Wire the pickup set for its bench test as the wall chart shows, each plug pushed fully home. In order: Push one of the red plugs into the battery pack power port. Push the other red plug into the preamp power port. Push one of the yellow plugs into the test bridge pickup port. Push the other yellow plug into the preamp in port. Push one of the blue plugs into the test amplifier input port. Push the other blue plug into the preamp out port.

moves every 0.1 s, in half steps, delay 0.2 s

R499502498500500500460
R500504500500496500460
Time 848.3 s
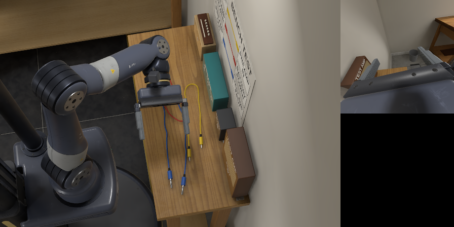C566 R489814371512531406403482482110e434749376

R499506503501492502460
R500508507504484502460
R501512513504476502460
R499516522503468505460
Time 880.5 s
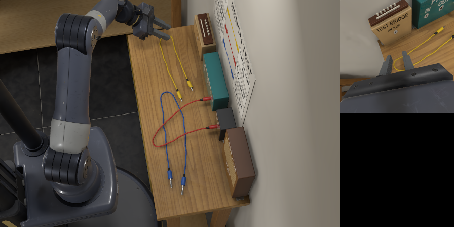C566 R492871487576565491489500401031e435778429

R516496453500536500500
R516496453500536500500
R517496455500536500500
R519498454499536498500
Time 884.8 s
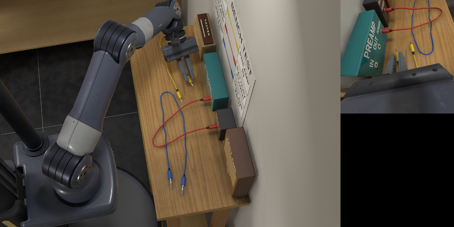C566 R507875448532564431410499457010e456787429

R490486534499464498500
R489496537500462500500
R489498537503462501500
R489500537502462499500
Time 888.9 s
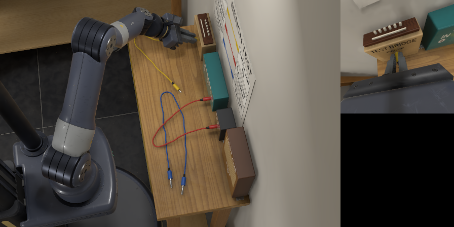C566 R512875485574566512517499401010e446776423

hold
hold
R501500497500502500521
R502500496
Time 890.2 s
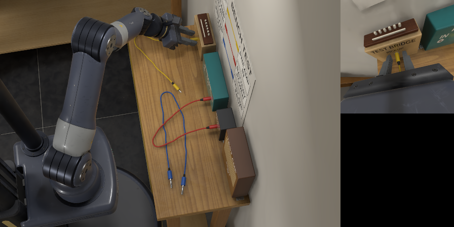C566 R511873484575565512516500401031e445775423

R467464475502516499500
R466470469500526500500
R470482464500530500500
R474494460500534500500
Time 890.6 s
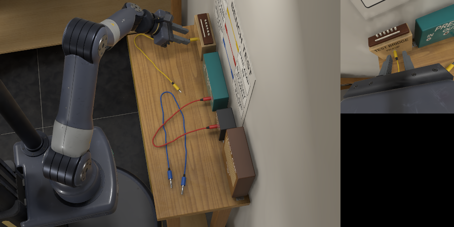C566 R504865480576565504505500400031e440770419

R479504457500534500500
R483506459500534500500
R485506458500534500500
R485508458500536500500
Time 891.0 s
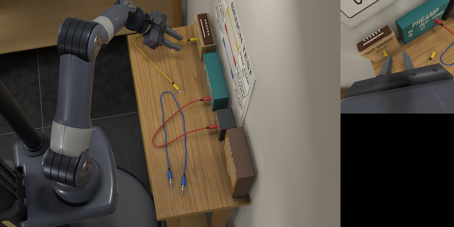C566 R499865472575564485480500402031e438771421

R483508459499534498500
R482508457500534500500
R483510459500534500500
R485514458500534500500
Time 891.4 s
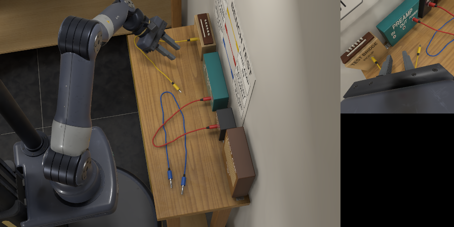C566 R495866463569564466456500410031e438772423

R486520460498534501500
R486524464498534501500
R487526470500534500500
R490524476500530500500
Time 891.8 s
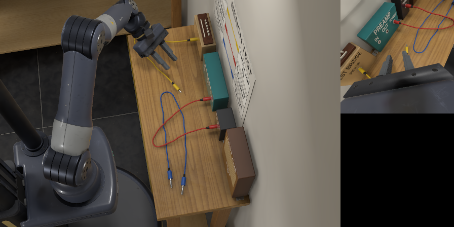C566 R492870455558564449434500425031e440776425

R495518484500524500500
R497514490500516500500
hold
R500502496
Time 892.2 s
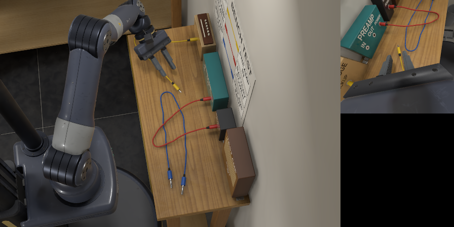C566 R491874452548563439422500438031e443780428

hold
hold
R510510485
R522518471
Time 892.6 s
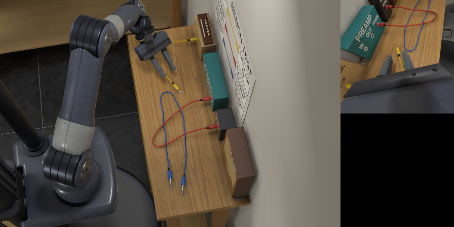C566 R491874451548563439421500438031e443780428

R526526466503500501500
R522530471
R514530480
R509528488
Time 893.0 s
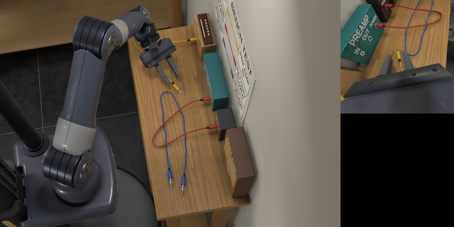C566 R495879445547564440421500438031e446780427

R505522492
R501516495
R499510498
R499506498
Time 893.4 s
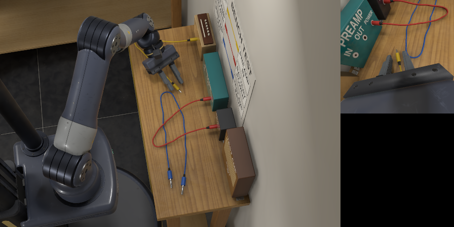C566 R497883444547564440421500438031e448782428

hold
R499502498500500500470
hold
hold
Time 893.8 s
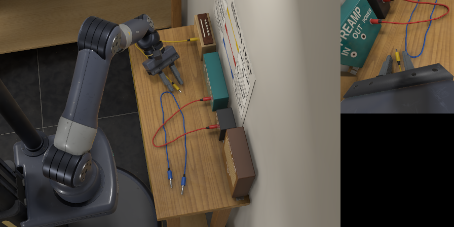C566 R497884444547564440421500438027e448782429

hold
hold
hold
hold
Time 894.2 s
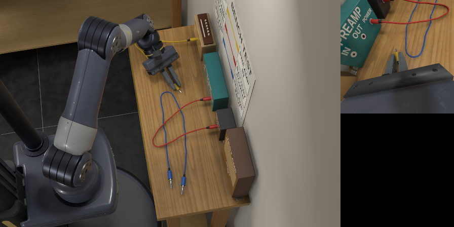C566 R497884444547564440421500438010e448782429

hold
R499492498
R499480498
R499464498
R501456497
R501454497500498500500
R503458501500494500500
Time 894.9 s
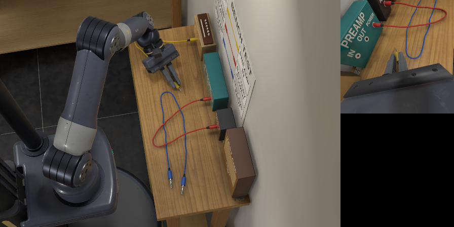C566 R496878444547564440421500438010e447778425

R503472505500486500500
R507486508500478500500
R508496509500468500500
R509500511500464500500
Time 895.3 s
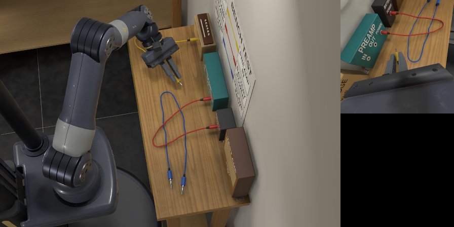C566 R497871445552565444426500432010e444773422

R509500511500462500500
R511502510500462500500
R511502510502460499500
R510502513500462500500
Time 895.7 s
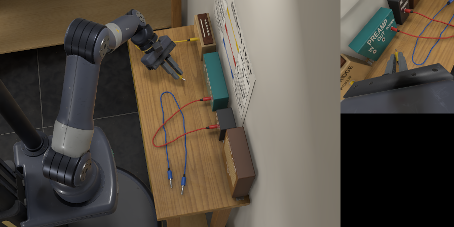C566 R499870447565565459447499415010e442769418

R510500513500462500500
R512502512500462500500
R513502511502462499500
R516506511500462500500
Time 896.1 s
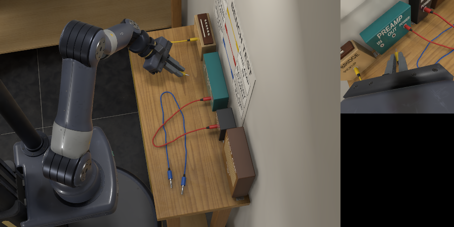C566 R502871450574565480474499403010e440766413

R520510511500462500500
R524512509500464500500
R523512507501470502500
R521514504501478502500
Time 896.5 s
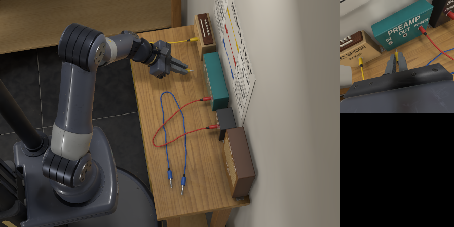C566 R506872453576565501502499400010e443764410

R515512503502488499500
R510508501
R504504500500498500500
hold
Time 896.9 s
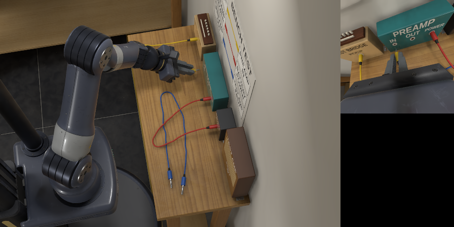C566 R510875454575565512516500401010e446764409

hold
hold
R503500498501502497500
R508500498
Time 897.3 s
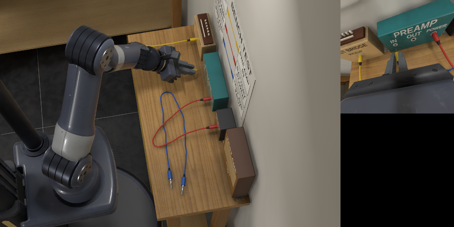C566 R510875454575565512517500401010e446764409

R508500498501500497500
R510500497501500497500
R508500498
R507500500
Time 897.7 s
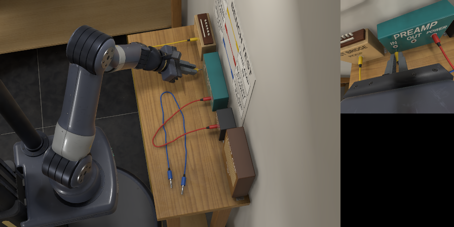C566 R512875454576564512516500401010e447765409

R507502500
R509502499
R512500500
R516500500
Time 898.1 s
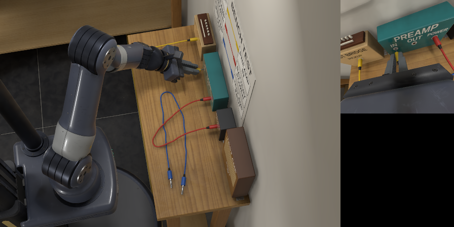C566 R514875455576564512516500401010e448765410

R519500500
R519500500
R522500501
R526500501
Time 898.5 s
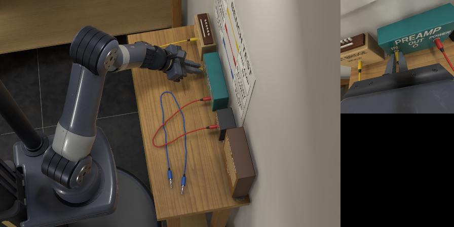C566 R516875455575565512516500401010e449766409

R522500501
R516500500
R509500499
R501500497
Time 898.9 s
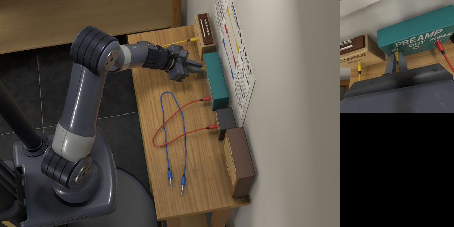C566 R517875455575565512516500401010e449766409

R498500497
R498500497
hold
hold
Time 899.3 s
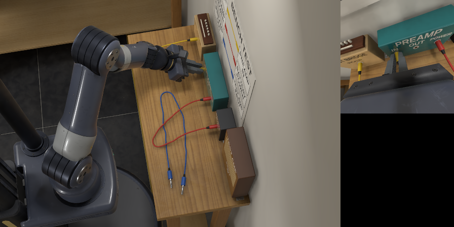C566 R517875455576564512516500401010e449766410

R500500496501500497520
hold
R499500498500500500500
hold
hold
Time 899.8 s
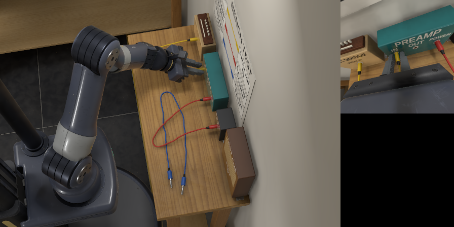C566 R517875455576563513516500401027e449766410

R501502497
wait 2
R494492497
R487484494
R478472487500504500500
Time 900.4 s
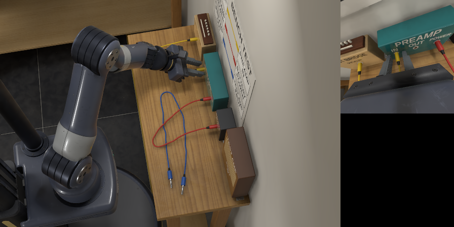C566 R517874455576564512516500401030e449766409

R471462478500508500500
R466458466500518500500
R469462456500528500500
R476472447500534500500
